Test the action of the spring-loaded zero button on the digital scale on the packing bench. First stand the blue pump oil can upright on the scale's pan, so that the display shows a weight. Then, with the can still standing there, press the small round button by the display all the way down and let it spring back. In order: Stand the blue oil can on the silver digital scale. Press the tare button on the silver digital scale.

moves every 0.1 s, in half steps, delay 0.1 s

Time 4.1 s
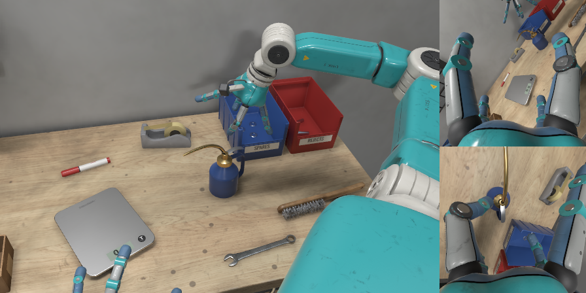C540 R513634438463592511515494599075t500455623i594500610m500544623r408500612e603593419 L471631330519506598598505480126t500573623i573500623m500427623r427500623e483680233

R496546498500504500500t500505500m500495500
R494564497500504500500t500505500
R492570497500504502500t500505500m500495500
R492574497502504500500t500507499i502500498m500490499r497500497
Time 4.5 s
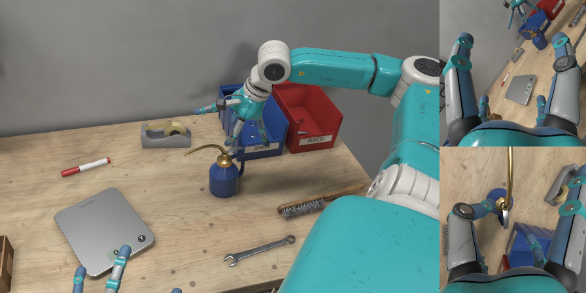C540 R511645438463592512518494598066t500460623i594500611m500540623r408500612e602598419 L471631330519506598598505480126t500573623i573500623m500427623r427500623e483680233

R494574497t500502500i503500498m500497500r496500496
R494566499i502500498
R496558500i503500497
R496546500
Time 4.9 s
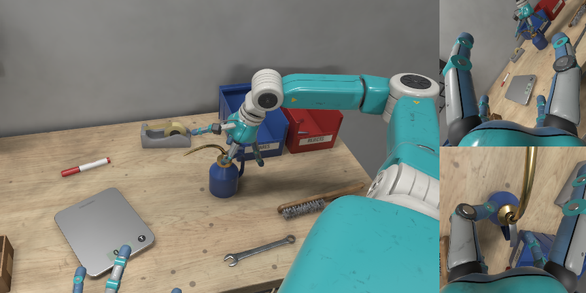C540 R510661438464592513519494598059t500463623i595500610m500536623r408500612e601608420 L471631330519506598598505480126t500573623i573500623m500427623r427500623e483680233

R498532500i501500499
R500514500
R500502500
hold
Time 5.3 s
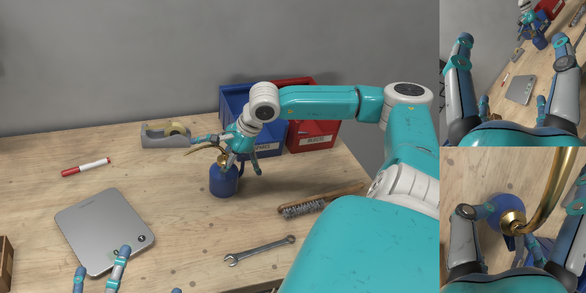C540 R509667438463592513519494598059t500463623i596500608m500536623r408500612e600612420 L471631330519506598598505480126t500573623i573500623m500427623r427500623e483680233

hold
Rt500506500m500495500
hold
Rt500506500m500495500
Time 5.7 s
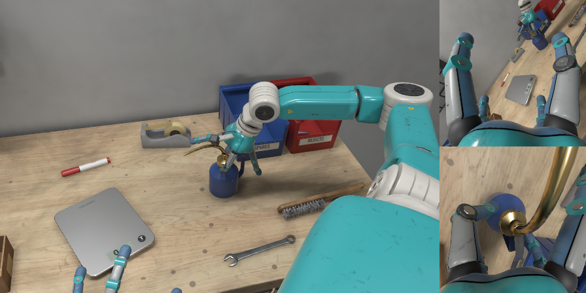C540 R509667438463592513519494598054t500466623i596500608m500534623r408500612e600613420 L471631330519506598598505480126t500573623i573500623m500427623r427500623e483680233

Rt500506500m500494500
Rt500506500m500495500
Rt500506500m500494500
Rt500506500m500494500
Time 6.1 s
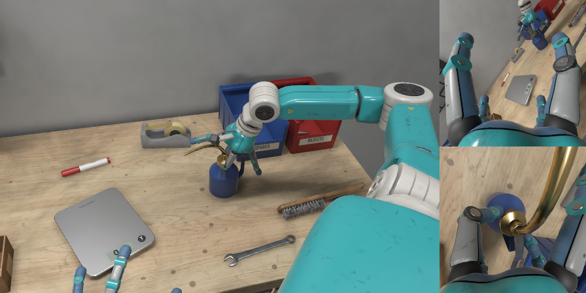C540 R509667438463592513519494598041t500474623i596500608m500528623r408500612e600613420 L471631330519506598598505480126t500573623i573500623m500427623r427500623e483680233

R502498500t500500499m500494500
Rt500502499m500499499
Rt500513495i498500502m500485494r497500498
Rt500523489i495500504m500473485r499500500
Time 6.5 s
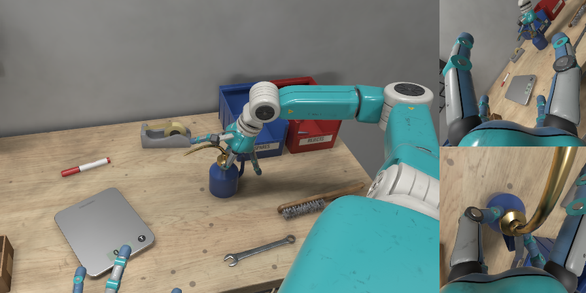C540 R509667438463592513519494598037t500474623i596500608m500524623r408500612e600612420 L471631330519506598598505480126t500573623i573500623m500427623r427500623e483680233

Rt500529483i495500504m500464476r503500502
Rt500527484i495500504r506500505
Rt500526485i495500504r506500504
Ri495500504r503500502
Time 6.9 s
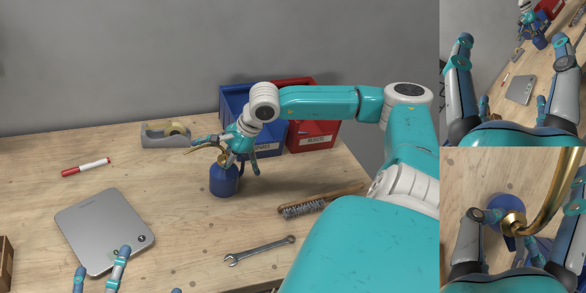C540 R509667438463592513519494598033t500477622i591500613m500524623r412500615e600612420 L471631330519506598598505480126t500573623i573500623m500427623r427500623e483680233

Ri494500504r502500501
Ri494500504r504500503
Ri494500503r505500503
Ri494500503r503500502
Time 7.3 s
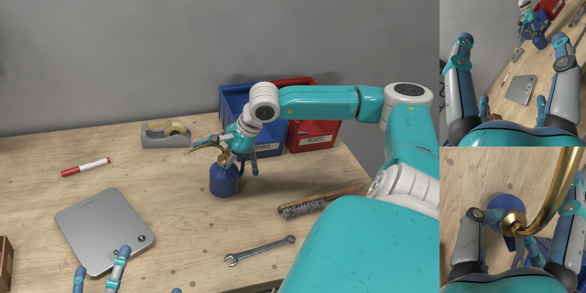C540 R509667438463592513519494598033t500477622i584500618m500524623r416500618e600612420 L471631330519506598598505480126t500573623i573500623m500427623r427500623e483680233

R502496500i495500503
Ri494500503
hold
hold
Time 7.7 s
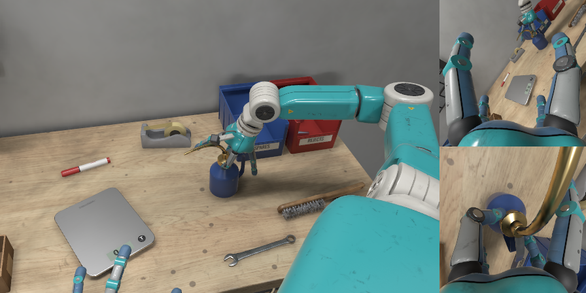C540 R509667438464592513519494598033t500477622i577500621m500524623r418500619e600612420 L471631330519506598598505480126t500573623i573500623m500427623r427500623e483680233

R500482498
R494464497
R481446492
R468436482
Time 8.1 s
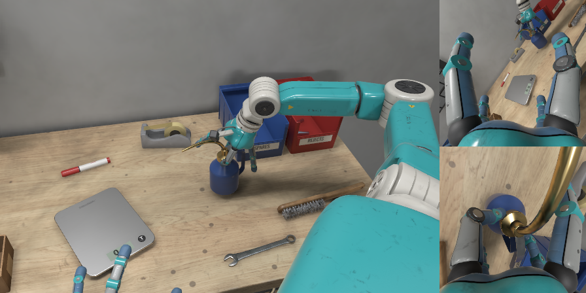C540 R508663437464592513519494598033t500478622i575500622m500524623r418500619e600611420 L471631330519506598598505480126t500573623i573500623m500427623r427500623e483680233

R443436472
R424446463
R412460458500502500500
R406470455
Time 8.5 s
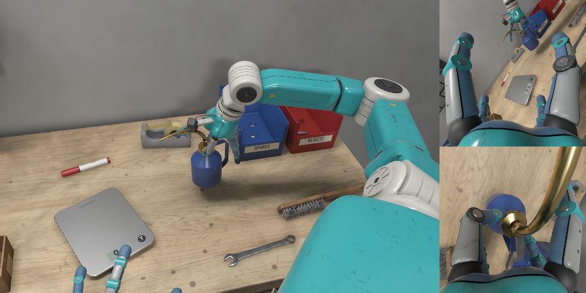C540 R495651431464592513519494598033t500478622i575500622m500524623r418500619e588613424 L471631330519506598598505480126t500573623i573500623m500427623r427500623e483680233

R405480453500502500500
R405486453
R403492451500502502500
R405494451500504502500
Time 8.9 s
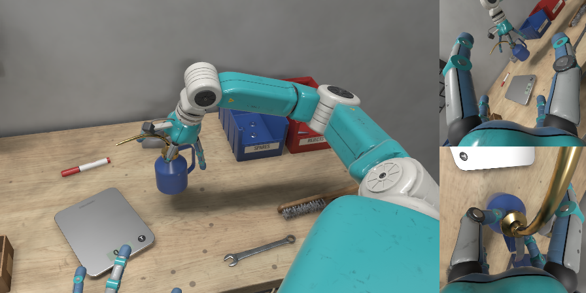C540 R474648422464592514521494598033t500478622i575500622m500524623r418500619e565618425 L471631330519506598598505480126t500573623i573500623m500427623r427500623e483680233

R405498451
R405502453500502500500
R407508453e404510459
R411514454
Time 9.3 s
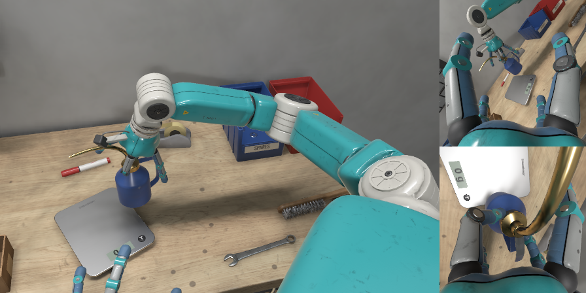C540 R453649412464592514523494597033t500478622i575500622m500524623r418500619e542620420 L471631330519506598598505480126t500573623i573500623m500427623r427500623e483680233

R422524459502502502500
R437530469
R460532479
R481530490
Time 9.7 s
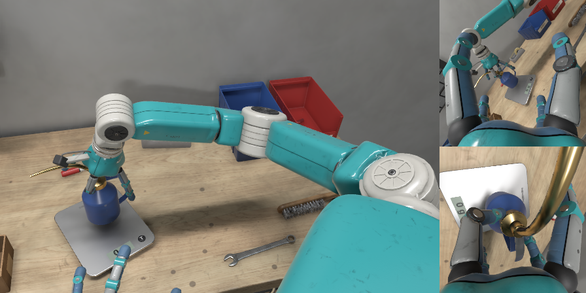C540 R436656404464592515524494597033t500478622i575500622m500524623r418500619e526622410 L470631330519506598598505480126t500573623i573500623m500427623r427500623e483680233

R496518496500500500500
hold
hold
hold
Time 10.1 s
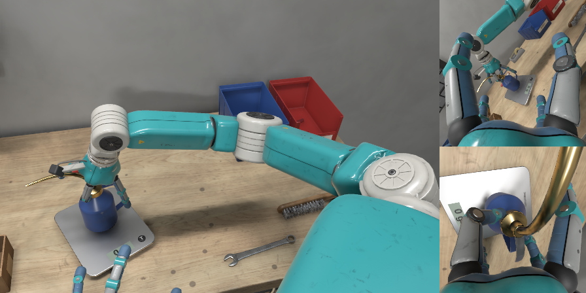C540 R435660403464592515524494597033t500478622i575500622m500524623r418500619e524624408 L471631330519506598598505480126t500573623i573500623m500427623r427500623e483680233

Rt500525486m500464475
hold
R502496498
R502498498
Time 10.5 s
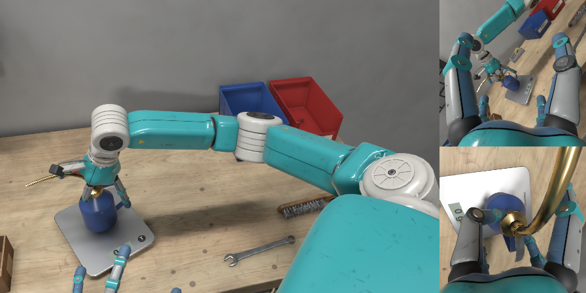C540 R435660404464592515524494597033t500477622i575500622m500524623r418500619e524624408 L471631330519506598598505480126t500573623i573500623m500427623r427500623e483680233

R502500498
R500502498
R500502498
R502502498
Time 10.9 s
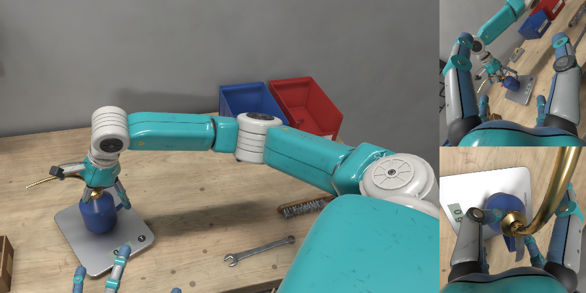C540 R434661403464592515524494597033t500477622i575500622m500524623r418500619e524624408 L471631330519506598598505480126t500573623i573500623m500427623r427500623e483680233

R504504500
R504504498
R502502498
R502504498
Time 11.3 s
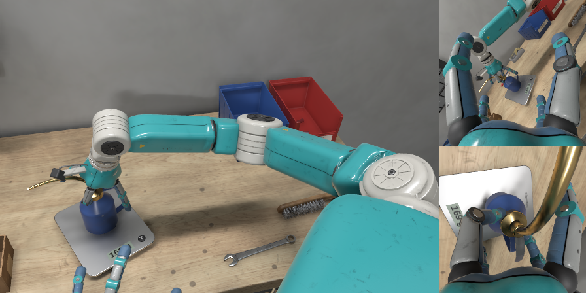C540 R435662403464592515524494597033t500477622i575500622m500524623r418500619e524625408 L471631330519506598598505480126t500573623i573500623m500427623r427500623e483680233

R502494498
hold
hold
hold
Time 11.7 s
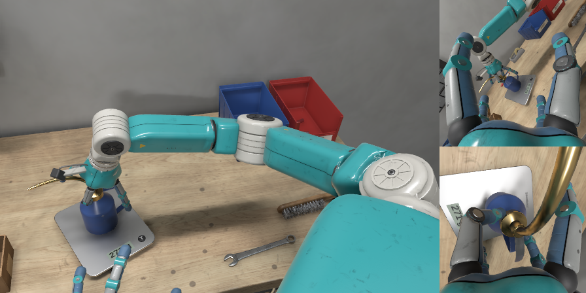C540 R435662403464592515524494597033t500477622i575500622m500523623r418500619e524625408 L470631330519506598598505480126t500573623i573500623m500427623r427500623e483680233

hold
hold
R500498500t500515494m500478489
R500496500t500501500m500497500
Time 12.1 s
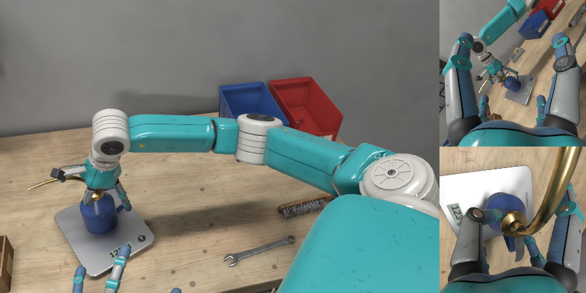C540 R435662403464592515524494597033t500477623i575500622m500523623r418500619e524625408 L471631330519506598598505480126t500573623i573500623m500427623r427500623e483680233

Rt500499500m500501500
Rt500498500m500502500
Rt500497499m500503499
R502498498t500493500i505500498m500507500r497500498
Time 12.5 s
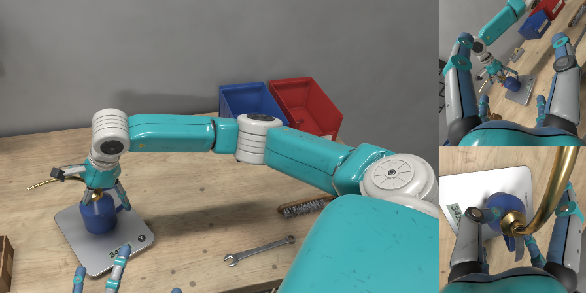C540 R435662404464592515524494597038t500474623i575500622m500526623r418500619e524625408 L471631330519506598598505480126t500573623i573500623m500427623r427500623e483680233

Rt500490500i512500494m500510500r493500495
Ri516500490r490500492
Rt500495500i512500491r490500492
Rr492500494
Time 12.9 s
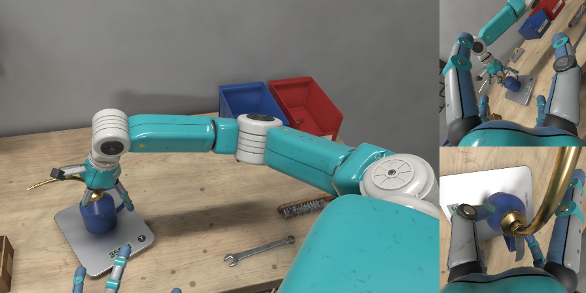C540 R435662403464592515524494597057t500465623i588500615m500535623r411500614e524625408 L471631330519506598598505480126t500573623i573500623m500427623r427500623e483680233

Ri506500495r495500496
Ri505500496
R502494500
Rr498500498
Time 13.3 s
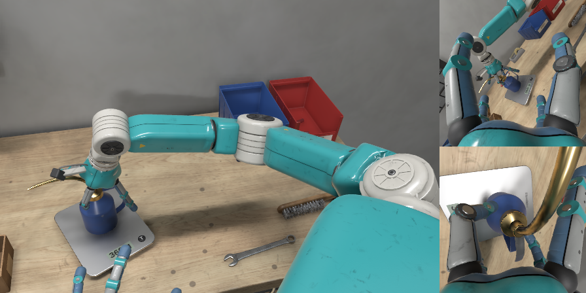C540 R435662403464592515524494597059t500463623i592500613m500536623r406500610e524625408 L471631330519506598598505480126t500573623i573500623m500427623r427500623e483680233

R502486498i503500497
R504472496i503500497
R509454495i503500497
R517438492i502500498r497500497
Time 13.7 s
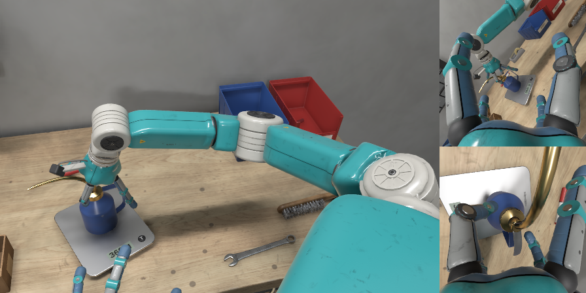C540 R435658403464592515524494597059t500463623i592500612m500536623r406500610e524623408 L471631330519506598598505480126t500573623i573500623m500427623r427500623e483680233

R532432487
R549436477i502500498
R566456471r497500497
R578488466e548518523
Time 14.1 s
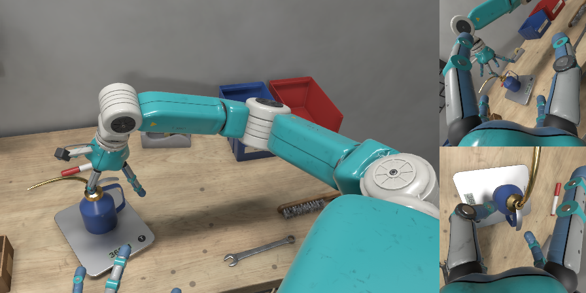C540 R443645399464592515524494597060t500463623i591500613m500536623r406500610e527618412 L471631330520506598598505480126t500573623i573500623m500427623r427500623e483680233

R578522464
R570548468500500500500
R555566474
R540580482
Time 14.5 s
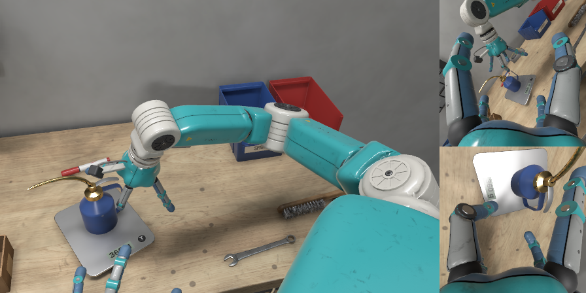C540 R459652392464592515524494597060t500463623i590500614m500536623r406500610e538624417 L471631330520506598598505480126t500573623i573500623m500427623r427500623e483680233

R527584489498500502500
R517584492
R511572495500500500500
R506556497
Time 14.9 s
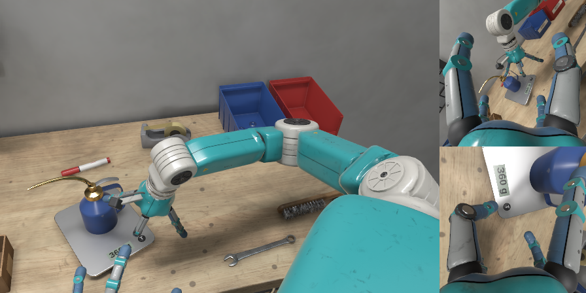C540 R464670390463592514524495597060t500463623i590500614m500536623r406500610e546633416 L471631330519506598598505480126t500573623i573500623m500427623r427500623e483680233

R502536498
hold
hold
R500498498
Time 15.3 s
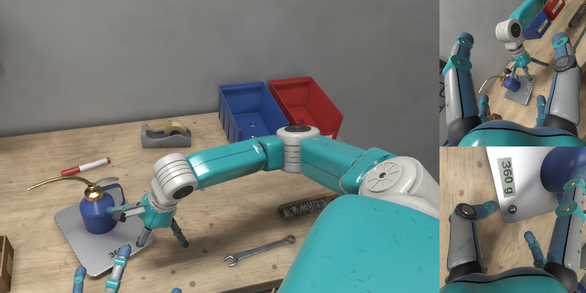C540 R464677390463592514524495597060t500463623i590500614m500536623r406500610e548637415 L471631330519506598598505480126t500573623i573500623m500427623r427500623e483680233

hold
R502498500t500502501m500500501r499500499
Rt500516503i490500507m500500504r514500510
Rt500534500i464500517m500489506r540500520
Rt500548491i443500517m500483506r558500519
Rt500545483i446500510m500482503r555500510
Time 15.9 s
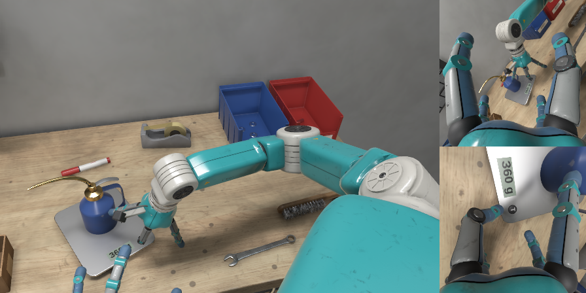C540 R465677390463592514524495597043t500479626i579500621m500536627r422500622e548637415 L471631330519506598598505480126t500573623i573500623m500427623r427500623e483680233

Rt500528486r538500501
Ri482500499m500493500
Rt500503498i489500498m500497499r504500499
Rt500498502i489500494m500492494r502500496
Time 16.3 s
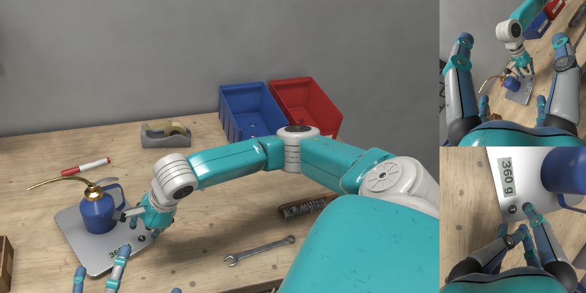C540 R465677390463592514524495597000t500519614i527500632m500524631r481500631e548637415 L471631330519506598598505480126t500573623i573500623m500427623r427500623e483680233

Rt500492505i490500482m500491481r502500483
Rt500484508i495500467m500495467r499500466
Rt500485507i504500467m500499467r494500468
Rt500482508i508500479m500496475r493500480
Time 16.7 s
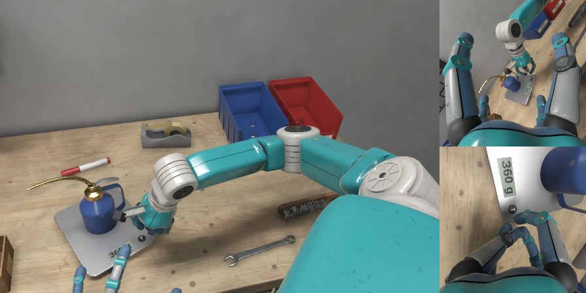C540 R465677390463592514524495597000t500516615i511500613m500523619r490500614e548637415 L471631330519506598598505480126t500573623i573500623m500427623r427500623e483680233

Rt500493502m500501487r495500493
Rt500496501i504500498m500502495r496500498
Ri502500499r497500497
R500498500t500500501
